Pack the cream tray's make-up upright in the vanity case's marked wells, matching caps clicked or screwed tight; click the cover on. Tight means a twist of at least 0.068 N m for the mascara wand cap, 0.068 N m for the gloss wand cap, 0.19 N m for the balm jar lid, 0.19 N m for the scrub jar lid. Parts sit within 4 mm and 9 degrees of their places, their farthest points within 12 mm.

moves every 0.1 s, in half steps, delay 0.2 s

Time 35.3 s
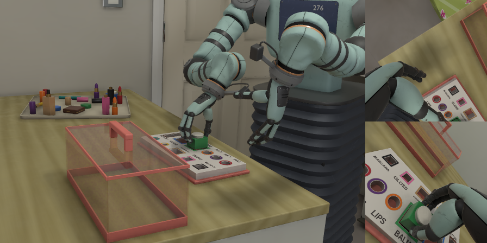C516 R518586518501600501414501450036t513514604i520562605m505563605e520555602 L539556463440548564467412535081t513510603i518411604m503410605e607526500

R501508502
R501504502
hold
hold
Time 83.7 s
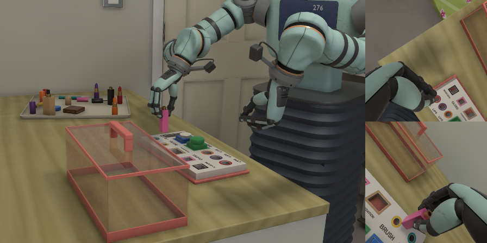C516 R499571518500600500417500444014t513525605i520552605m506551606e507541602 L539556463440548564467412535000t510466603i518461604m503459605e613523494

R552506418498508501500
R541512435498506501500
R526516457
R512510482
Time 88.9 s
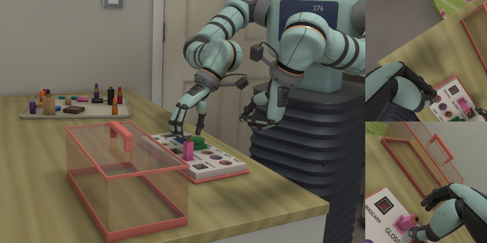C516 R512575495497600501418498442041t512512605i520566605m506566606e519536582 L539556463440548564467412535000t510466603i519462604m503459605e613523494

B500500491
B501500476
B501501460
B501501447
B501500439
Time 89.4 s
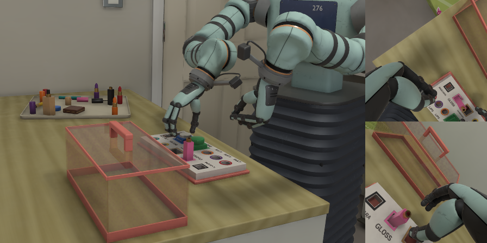C516 R504575502497600501414498448041t512512605i520566605m506566606e518536589 L530556468445548568469412537000t510466603i519461604m503459605e605523494

B501500434
B501500435
B501500441
B501501452
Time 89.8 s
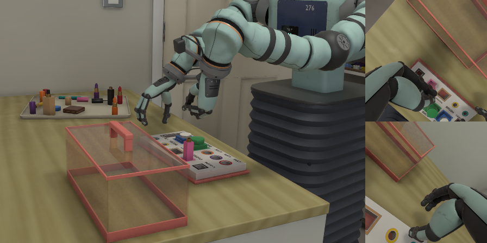C516 R486575525498600501406498466041t512512605i520566605m506566606e516536608 L504556487459548578477412542000t510466603i519461604m503459605e583523498

Li500498500 B500501466
Lt501497499 B500500482
hold
hold
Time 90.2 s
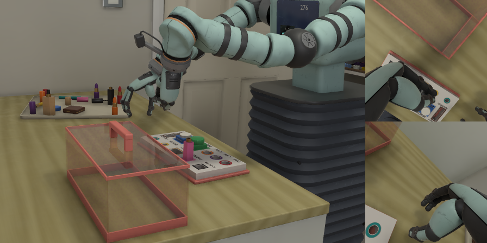C516 R478575540498600502403498476041t512512605i520566605m506566606e517536619 L492556500468548582482412545000t510466603i518461604m503459605e572523502

hold
hold
hold
R495496526500504500500
R486494553500510500500
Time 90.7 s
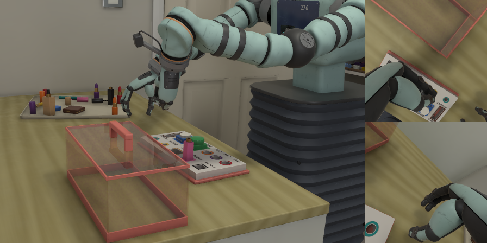C516 R478575540498600502403498476041t512512605i520566605m506566606e517536619 L492556500468548582482412544000t510466603i518461604m503459605e572523502

R480494574500516500500 Lt501498499
R472496588500518500500
R471496595499518498500e488514569
R471494597499520498500e489510571
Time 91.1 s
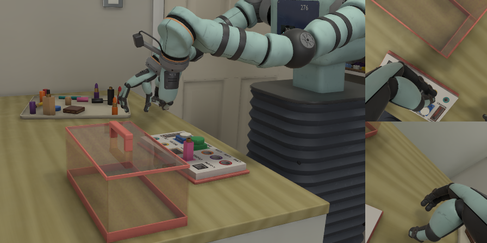C516 R474574552498600502401498485041t512512605i520566605m506566606e515540630 L492556500468548582482412544000t510466603i518461604m503459605e572523502

R471494597500520500500e494508567
R470494598500520500500e498508565
R471494597500520500500e499504563
R471494597500520500500e500502560
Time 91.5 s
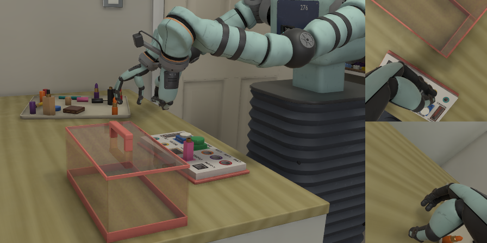C516 R466573573499600501400499500041t512512605i520566605m506566606e513543646 L492556500468548582482412544000t510466603i518461604m503459605e572523502

R471494597500520500500e502498559
R471494597500520500500e503494557
R471494595502520499500e504492554
R471494595500520500500e503490552
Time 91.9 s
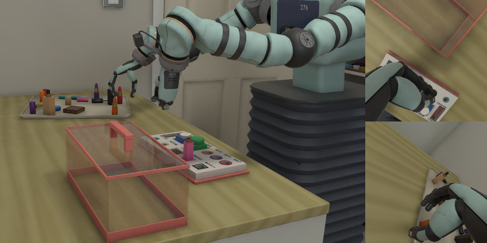C516 R459573595499600500401499515041t512512605i520566605m506566606e513543661 L492556500468548582482412544000t510466603i518461604m503459605e572523502

R471494597500520500500
R471494597500520500500
R473494594500520500500
R473494594500520500500
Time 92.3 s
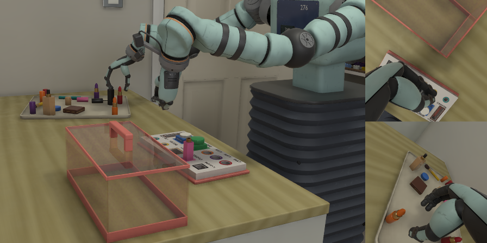C516 R452572616500600500405500530041t512512605i520566605m506566606e515541674 L492556500468548582482412544000t510466603i518461604m503459605e572523502

R473494594500520500500
R475494589502518499500
R479502568502514499500
R487508544500510500500
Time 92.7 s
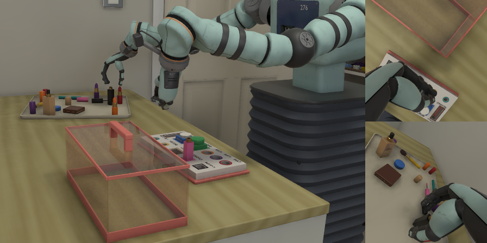C516 R445572637500600500410500544041t512512605i520566605m506566606e517537683 L492556500468548582482412544000t510466603i518461604m503459605e572523502

R496504523501506502500
hold
Li500499500
hold
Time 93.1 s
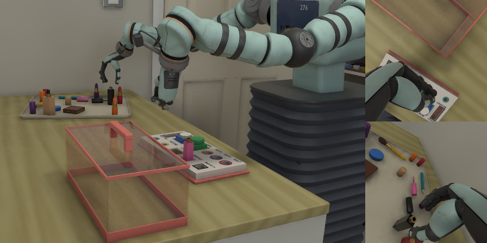C516 R442573646500600500413500550041t512512605i520566605m506566606e518537685 L492556500468548582482412545000t510466603i518461604m503459605e572523502

hold
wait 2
R503496497
hold
hold
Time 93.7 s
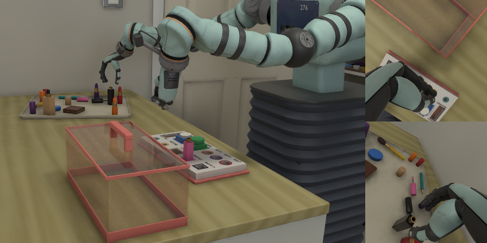C516 R442573646500600500413500550041t512512605i520566605m506566606e518537685 L492556500468548582482412545000t510466603i518461604m503459605e572523502

hold
R502512499t500506500i500495500m499494500
R502528499500498500500e500504496
R504536500t500506500i500495500m500494500
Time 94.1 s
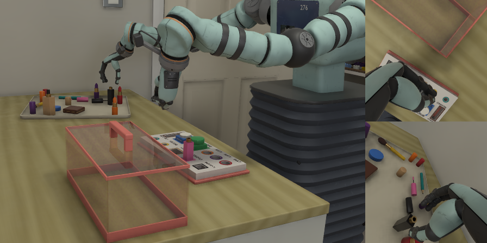C516 R442575645500600500413500550039t513513605i520565605m506565606e518537685 L492556500468548582482412545000t510466603i518461604m503459605e572523502

R503536501t500505499i500495500m500494499
R502526499t500505500i500495500m500494500
R504516499t500505500i500495500m500495500
Rt500504500i500495500m500495500
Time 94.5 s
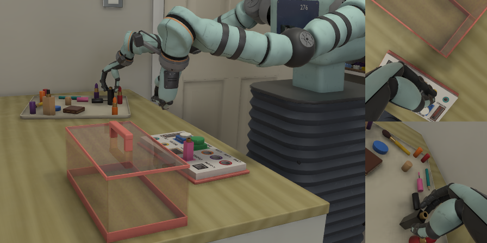C516 R442583645500600500413500549025t513520604i520558605m505557605e519539684 L492556500468548582482412545000t510466603i518461604m503459605e572523502

Rt500505500i500495500m500494500
R503496501t500505500i500495500m500495500
Rt500501500i500495500m500499500
R502492499t500503499i500499500m500498499
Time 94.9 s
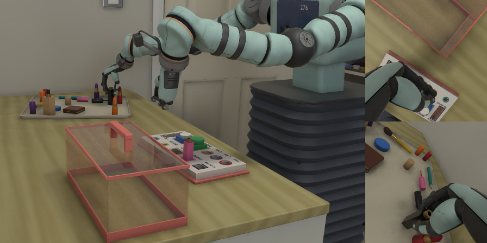C516 R442584645500600500413500549016t513524605i520553605m505551606e520540684 L492556500468548582482412545000t510466603i518461604m503459605e572523502

R502474499t500507498i499499499m500496498
R502448499t501511497i499498499m500495498
R504424499
R504410500i500496499
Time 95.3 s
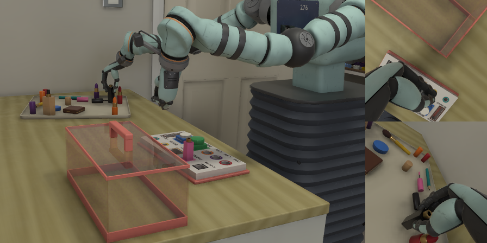C516 R442579645500600500413500549015t513525605i520552605m506551606e519538685 L492556500468548582482412545000t510466603i518461604m503459605e572523502

R502418499m499495498
R502440499 Li501498500
R502466499
hold
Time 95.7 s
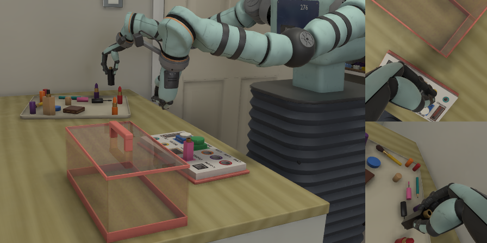C516 R442562645500600500413500549014t513525604i520552605m505551606e516533685 L492556500468548582482412545000t510466603i518461604m503459605e572523502

hold
hold
B500500504
B500500516
B499500532
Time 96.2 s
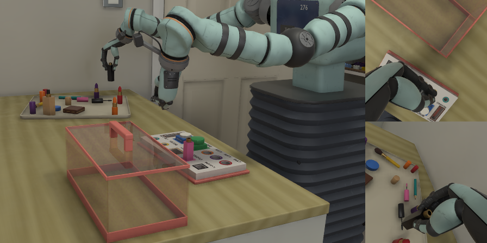C516 R442561645500600500413500549014t513525604i520552605m505551606e516533685 L492556500468548582482412545000t510466603i519461604m503459605e572523502

B499500547
B499500558
B499500564
B499500565
